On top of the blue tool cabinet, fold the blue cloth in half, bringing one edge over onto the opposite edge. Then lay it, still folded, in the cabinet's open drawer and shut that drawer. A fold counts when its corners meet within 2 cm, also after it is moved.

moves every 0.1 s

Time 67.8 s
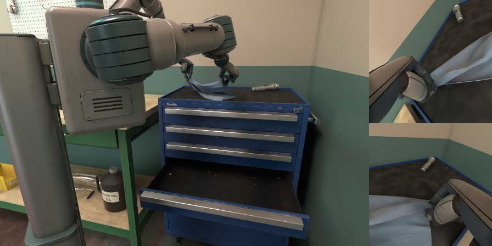C518 R550532518485589543595502530000t515542621i517556621m507533570r493528564l483531557e523488402 L504530564504600504426505433000t516456620i517442622m507467570r492471564l483469557e461443476

R500499504500500497500 L498508498499500501500
R501498508501500494500 L495516496498500502500
R501498511502500493500 L493521496498500502500
R501499511503499494500 L493521496498500502500
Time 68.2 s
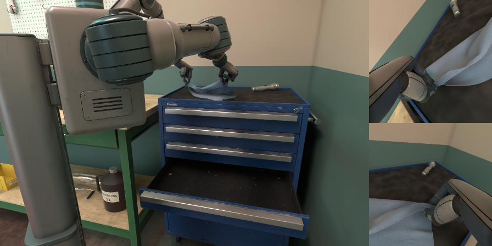C518 R550531522492589545595493530000t515542621i517556621m507533570r493528564l483531557e520488405 L501537563501600501426502433000t516456620i517442622m507467570r492471564l483469557e461444477

R502501510505498495500 L495519495
R502503509507496496500 L496516495
R501504506506496497500 L497513497e501503503
R501503504504497498500 L498509498e503503502
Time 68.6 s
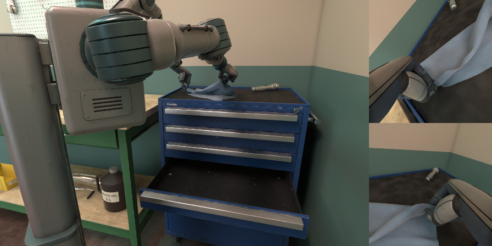C518 R550532525494585552593486534000t515542621i517556621m507533570r493528564l483531557e519489405 L500544561500600501426501433000t516456620i517442622m507467570r492471564l483469557e461446480

R500502503 L499505499e501501501
Le499500501
hold
hold
L500500500
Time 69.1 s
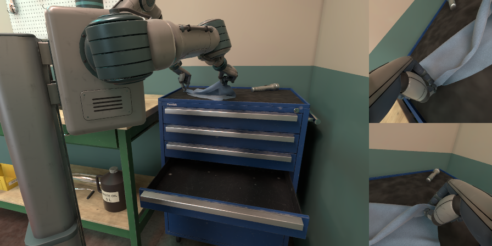C518 R551532526494585553593485535000t515542621i517556621m507533570r493528564l483531557e519490405 L500544561500600501426501433000t516456620i517442622m507467570r492471564l483469557e461446480

hold
L500502500
L500505500
L500507500
